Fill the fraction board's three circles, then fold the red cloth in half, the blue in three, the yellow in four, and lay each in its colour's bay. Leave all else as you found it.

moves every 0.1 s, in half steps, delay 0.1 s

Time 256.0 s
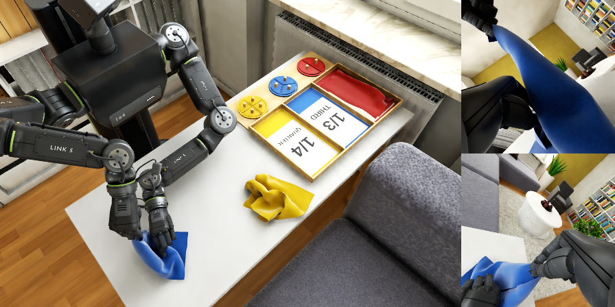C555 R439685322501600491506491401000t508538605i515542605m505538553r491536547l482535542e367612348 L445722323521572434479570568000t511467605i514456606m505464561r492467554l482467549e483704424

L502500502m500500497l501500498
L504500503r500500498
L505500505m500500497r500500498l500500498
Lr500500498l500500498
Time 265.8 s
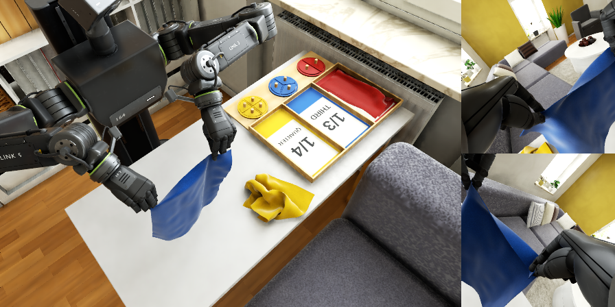C555 R452659328518598490586479453000t506539604i515539604m505538552r491536547l482535542e349628341 L485659359491595470446521582000t509463604i515457605m505462553r491464547l482465543e514636456

hold
hold
hold
hold
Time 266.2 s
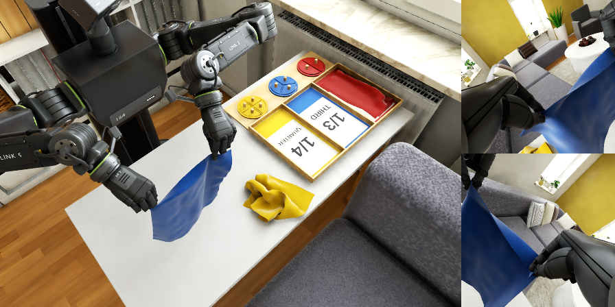C555 R452659328518598490586479453000t506539604i515539604m505538552r491536547l482535542e349628341 L485659359491595470446521582000t509463604i515457605m505462553r491464547l482465543e514636456

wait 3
L500500502
R500498502 L498500500
R501500504
L496500499
R501500504
hold
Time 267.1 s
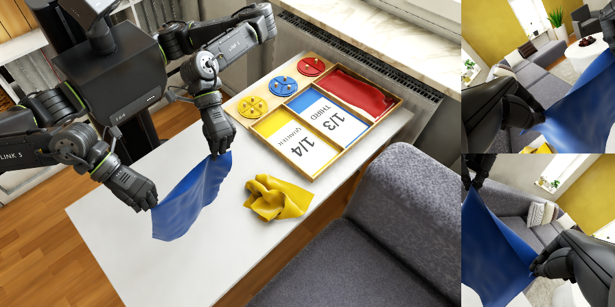C555 R453659328518598490586479453000t506539604i515539604m505538552r491536547l482535542e349627341 L485659358491595470446521582000t509463604i515458605m505462553r491464547l482465543e514636456

hold
hold
hold
hold
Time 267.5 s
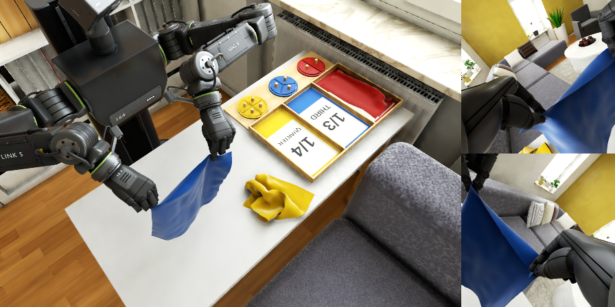C555 R453659328518598490586479453000t506539604i515539604m505538552r491536547l482535542e349627341 L484659358491595470446521582000t509463604i515458605m505462553r491464547l482465543e514636455

hold
R500500502500496502500 L500498502
R500502502501494504500 L500496502
R500504502503486507500 L500494502
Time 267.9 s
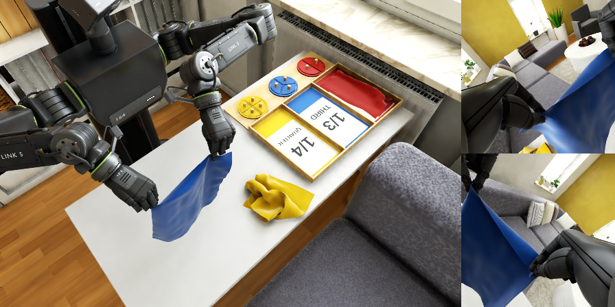C555 R453659328518598490586479453000t506539604i515539604m505538552r491536547l482535542e349627341 L484659358491595470446521582000t509463604i515458605m505462553r491464547l482465543e514636455

R502508502503482509500 L500492502502500500500
R502510502504476511500 L498490502
R502512502504474513500 L498490502
R502514502504472513500 L498490502502500502500
